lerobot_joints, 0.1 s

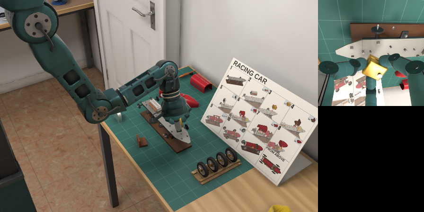R joints 2 14 93 -26 -106 -68, 498 -31 120, 30 17 -94, 41 86 29, 26, tips 0 -17 150, 21 12 152, -20 12 152. Torso joints 784. Base. Camera -84 -842 997, 41 67 -62, 85 -53 -2
{"j1.pos": 1.5, "j2.pos": 14.1, "j3.pos": 92.5, "j4.pos": -26.1, "j5.pos": -106.4, "j6.pos": -67.9, "grip.pos": 17, "thumb_x.pos": 0.0, "thumb_y.pos": -16.5, "thumb_z.pos": 150.5, "index_x.pos": 20.5, "index_y.pos": 11.8, "index_z.pos": 151.9, "middle_x.pos": -20.3, "middle_y.pos": 11.7, "middle_z.pos": 151.8, "t1.pos": 784.2, "forward.pos": 0.0, "left.pos": 0.0, "turn_left.pos": 0.0}

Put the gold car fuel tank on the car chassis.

{"j1.pos": -1.3, "j2.pos": 18.9, "j3.pos": 84.4, "j4.pos": -33.5, "j5.pos": -102.6, "j6.pos": -84.3, "grip.pos": 7, "thumb_x.pos": 0.0, "thumb_y.pos": -12.3, "thumb_z.pos": 148.5, "index_x.pos": 2.6, "index_y.pos": 3.9, "index_z.pos": 143.0, "middle_x.pos": -1.4, "middle_y.pos": 4.8, "middle_z.pos": 142.8, "t1.pos": 784.3, "forward.pos": 0.0, "left.pos": 0.0, "turn_left.pos": 0.0}
